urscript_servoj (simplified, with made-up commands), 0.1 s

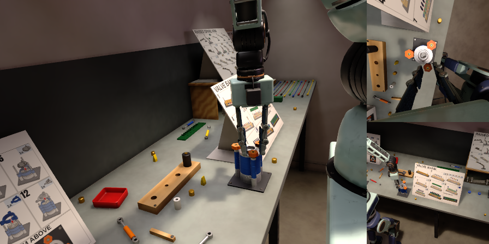R joints -23 26 -68 139 41 38 -10, 271 -196 127, 0 -1 -100, -92 -39 1, 33. Torso joints 392. Base. Camera 112 389 411, 50 -80 -31, -86 -49 -12
servoj([-0.3936, 0.4578, -1.1940, 2.4179, 0.7081, 0.6676, -0.1825])
rq_move(194)
set_torso([0.392])
set_base([0.000, 0.000, 0.0000])

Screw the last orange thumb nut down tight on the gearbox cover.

servoj([-0.2917, 0.3748, -1.0690, 2.4141, 0.5805, 0.6217, -0.5379])
set_base([0.000, 0.000, -0.0001])
